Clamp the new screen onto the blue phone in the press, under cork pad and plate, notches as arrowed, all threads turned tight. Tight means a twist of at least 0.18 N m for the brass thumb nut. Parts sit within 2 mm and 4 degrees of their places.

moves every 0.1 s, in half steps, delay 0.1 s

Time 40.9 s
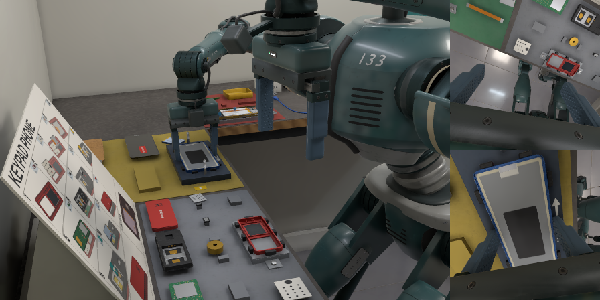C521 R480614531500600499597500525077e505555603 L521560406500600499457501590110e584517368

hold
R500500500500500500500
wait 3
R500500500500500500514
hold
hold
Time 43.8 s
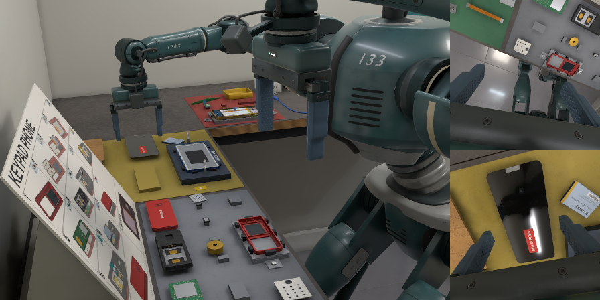C521 R442610559500600500596500527095e504555602 L521560406500600499457501590110e584517368

R504510499
R506522499
R506528499
R502524500
R500514500
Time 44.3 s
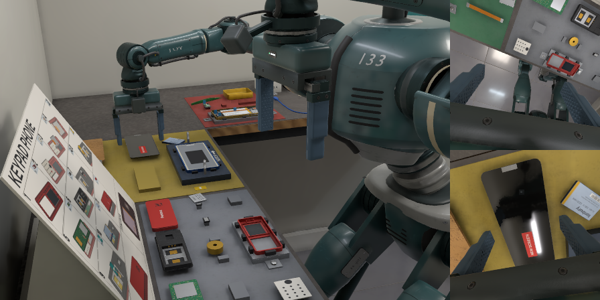C521 R443614558500600500596500527095e504556602 L521560406500600499457501590110e584517368

hold
hold
R500500500500500500474
hold
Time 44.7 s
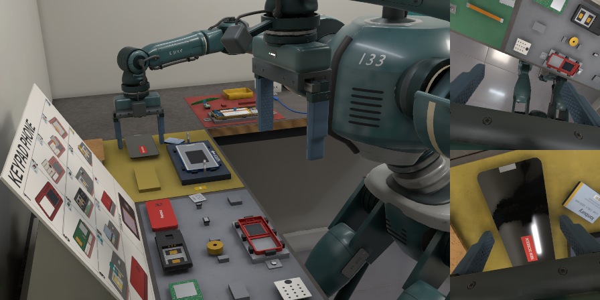C521 R443616558500600500596500527095e504556602 L521560406500600499457501590110e584517368

hold
hold
hold
hold
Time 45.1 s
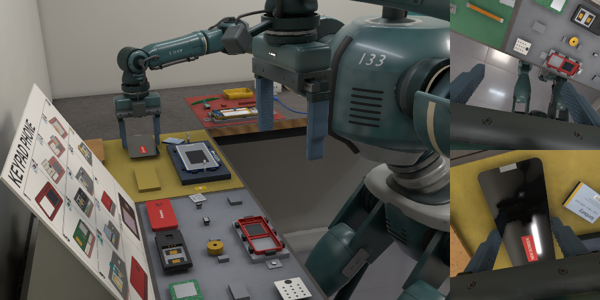C521 R443616558500600500596500527072e504556602 L521560406500600499457501590110e584517368

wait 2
R500484500
R502464498
R514442489
R530434477
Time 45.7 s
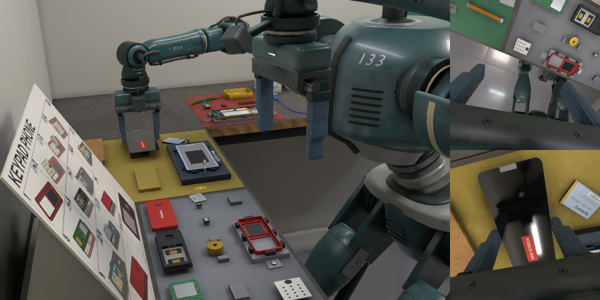C521 R443611558500600500596500527072e505556602 L521560406500600499457501590110e584517368

R554450462500502500500
R573476448
R584492440
R586498439
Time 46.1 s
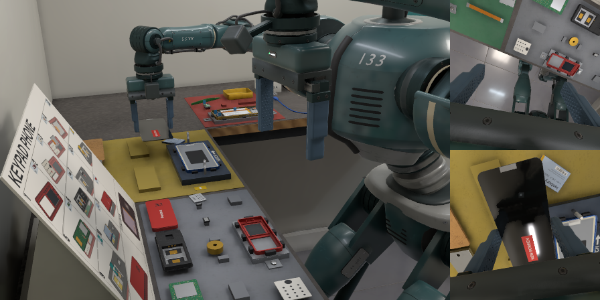C521 R453602551499600500597501526072e507556604 L521560406500600499457501590110e584517368

R584500440502500498500
R584502440
R575504446500502498500
R561510457
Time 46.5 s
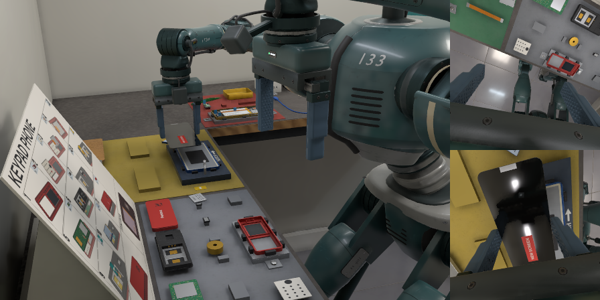C521 R472602537499600501597501526072e507556604 L521560406500600499457501590110e584517368

R541526471
R523538483
R509536494
R502528498
